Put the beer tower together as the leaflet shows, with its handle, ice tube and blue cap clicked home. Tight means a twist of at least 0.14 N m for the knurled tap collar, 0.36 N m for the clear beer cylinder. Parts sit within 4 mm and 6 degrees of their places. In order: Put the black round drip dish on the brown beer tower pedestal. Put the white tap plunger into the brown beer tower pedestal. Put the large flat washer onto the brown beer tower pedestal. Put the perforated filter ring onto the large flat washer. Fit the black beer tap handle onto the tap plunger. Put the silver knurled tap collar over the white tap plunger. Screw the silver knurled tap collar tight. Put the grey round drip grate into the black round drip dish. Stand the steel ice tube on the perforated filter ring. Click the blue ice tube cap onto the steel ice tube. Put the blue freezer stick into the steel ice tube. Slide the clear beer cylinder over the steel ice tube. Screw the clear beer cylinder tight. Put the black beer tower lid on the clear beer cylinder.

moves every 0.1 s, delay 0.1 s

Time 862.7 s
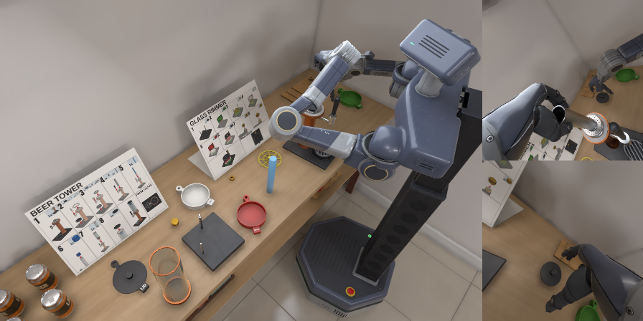C549 R603754583499600500429500570096t515490624i524603625m506603625r490540566l479539559e701704561 L581682523497598522513522403028t515476624i524435625m505431626r490457556l478458551e534667434

L498499517488500499500
L498500518488500499500
L498500515491500499500
L498501512493500499500
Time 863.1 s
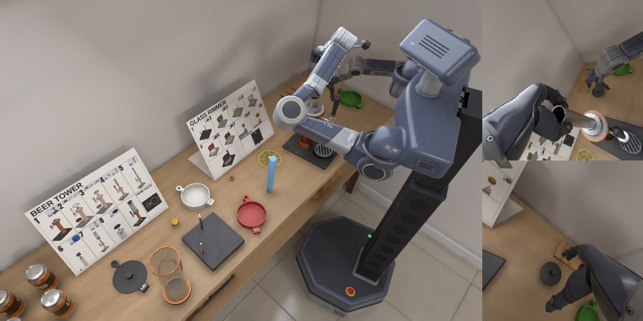C549 R603754583500600500429500570096t515490624i524603625m506603625r490540566l479539559e701704561 L580683530498600507514507401028t515476624i524435625m505431625r490457556l478458551e538664444

L499502508
L500503504i498515495m500520491
L500502501
L500500499500500500500
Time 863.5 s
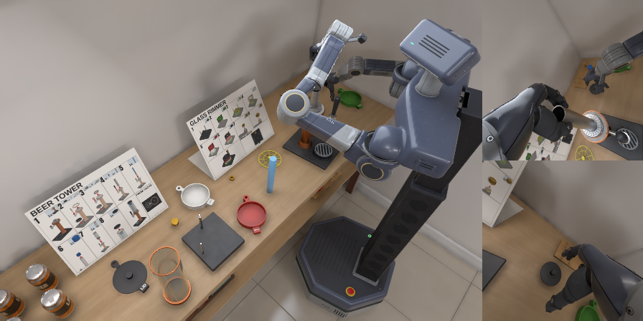C549 R603754583499600500429500570096t515490624i524603625m506603625r490540566l479539559e701704561 L580684534499600500514500401028t515476624i524435625m506431625r490457556l478458551e541663449

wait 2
Lt501481495i498508498m500511496
Lt500498500i500501500m500501500
Lt500501500i500499500m500499500
Lt500502500i500497500m500497500
Lt500502500i500496500m500496500
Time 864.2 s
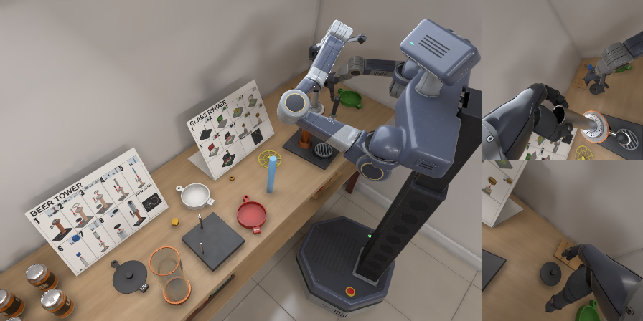C549 R603754583499600500429500570096t515490624i524603625m506603625r490540566l479539559e701704561 L580684534499600500514500401032t515479625i525434626m506430626r490457556l478458551e541663449

Lt500506500i500492500m500493500r500501502l500501501
Lt500509500i500488500m500489500r500502504l500501504
Lt500507500m500493500r500501503l500501503
Lt500503500i499494500r500501506l501501505
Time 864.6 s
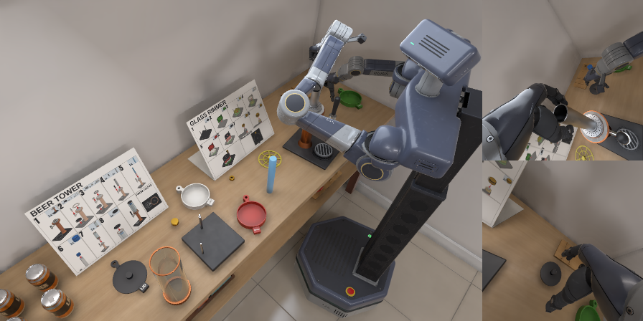C549 R603754583499600500429500570096t515490624i524603625m506603625r490540566l479539559e701704561 L580684534499600500514500401045t515484625i525426626m506423626r490458558l478459552e541663449

hold
Lr500500504l500500503
Lr500500502l500500502
Lr500500502l500500502
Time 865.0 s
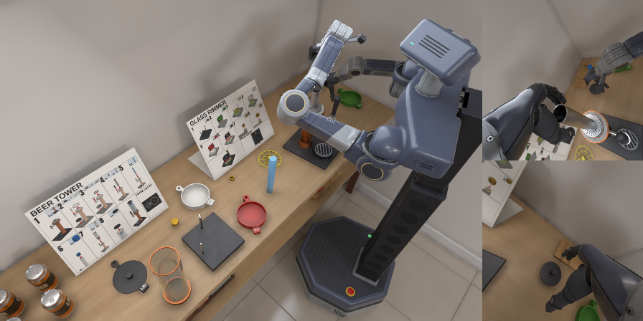C549 R603754583499600500429500570096t515490624i524603625m506603625r490540566l479539559e701704561 L580684534499600500514500401053t515487625i524420626m506419626r490459563l478460557e541663449

hold
hold
L501494498r500501501l501501501
L500487498
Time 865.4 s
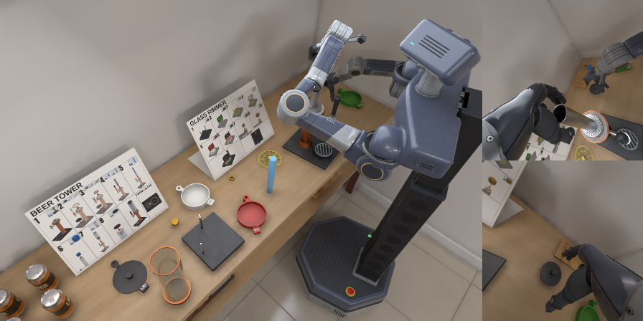C549 R603754583499600500429500570096t515490624i524603625m506603625r490540566l479539559e701704561 L580684534499600500514500401053t515487625i524420626m506419626r490459565l478460559e541663449

L500482498e504489500
L500481498t500496500i500504500m500505500
L500484498t500488500i500512500m500513500
L500489498t500488500i500512500e503501506
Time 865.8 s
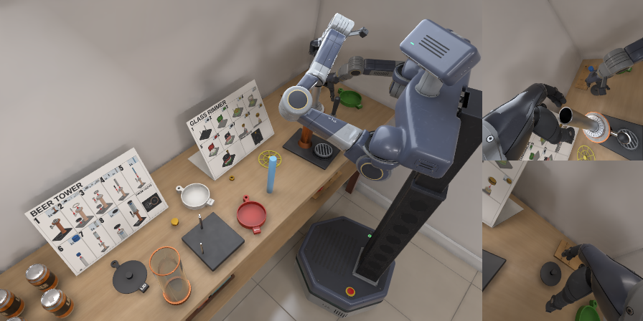C549 R603754583499600500429500570096t515490624i524603625m506603625r490540566l479539559e701704561 L579677534499600500514500401051t515487625i524420626m506420626r490460566l479461560e543659449

Lt500490500i500506500m500506500e501504505
L501499499500500499500t500496500i500504500m500504500
L501499498t500497499i500503499m500504499
Lt501490497i499507498m500508497r500499498l500499498
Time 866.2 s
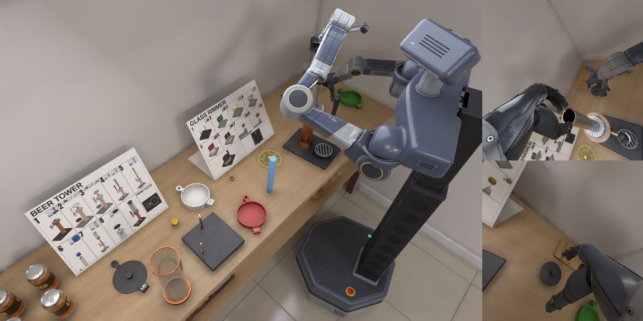C549 R603754583500600500429500570096t515490624i524603625m506603625r490540566l479539559e701704561 L579675534500600500514500401029t515474625i524431626m506431626r490460566l479461560e543660451

L500499498t500497499i500502500m500502499r500499500l500499500
Lt501488497i499505499m500505498r500500498l500500499
Lt502480493i499509497m499508497r500500497l500500497
Lt500501500i500501500m500500501r500501501l500501500
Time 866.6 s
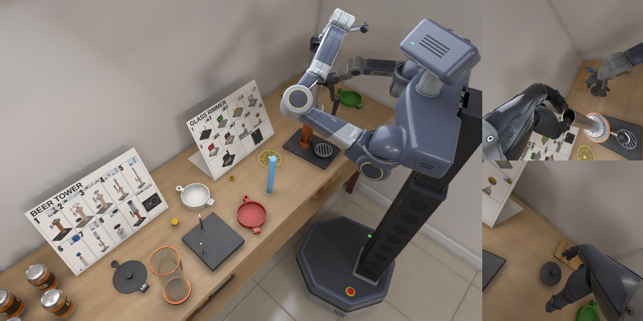C549 R603754583499600500429500570096t515490624i524603625m506603625r490540566l479539559e701704561 L579675534500600500514500401017t515468623i523436625m506437624r490459565l479460559e543660450

Lt500497500i500503500m500503500r500500499l500500499
Lt498515505i501494503m501494503r500500502l500500502
L501503498t499509503r500500502
L501506498i501496501r500500502
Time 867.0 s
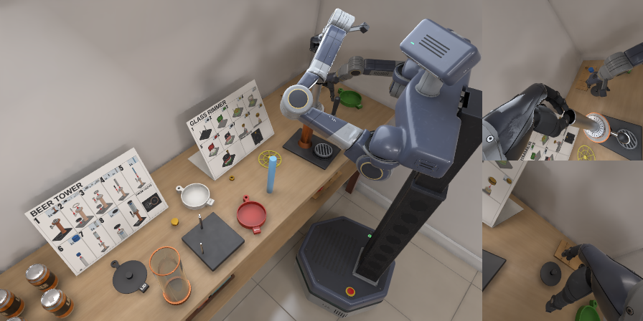C549 R603754583499600500429500570096t515490624i524603625m506603625r490540566l479539559e701704561 L579675534500600500514500401007t516462622i523440624m506440624r490460564l478461558e543660450

L500507498l501500501
L500507498
L501508498
L500510498m500498501
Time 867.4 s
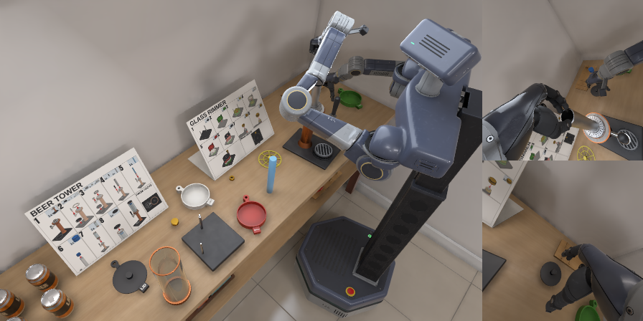C549 R603754583499600500429500570096t515490624i524603625m506603625r490540566l479539559e701704561 L579677534500600501514501401019t515471624i524436625m507437624r490460566l479461559e542661450

L500512499i500499500m500497502
L500513499
L500513498
L499512498m500497503
L499506498t501498500i500501500m500498502
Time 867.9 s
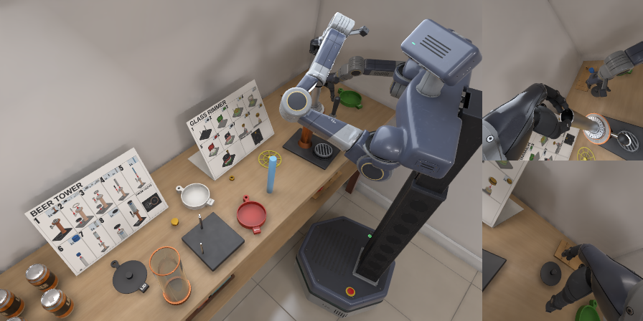C549 R603754583499600500429500570096t515490624i524603625m506603625r490540566l479539559e701704561 L580677534500600502514502401019t514470624i524435625m506436624r490460566l479461559e542662450

L500499498t501493498i500503499m500501500r500500498l500500498
L500492498t501489497i499505498m500503499r500500497
L500487498t501491497i499504499m500502499l501500497e504491500
L501490497t500505501i500498501m500498501r500500502l500500502
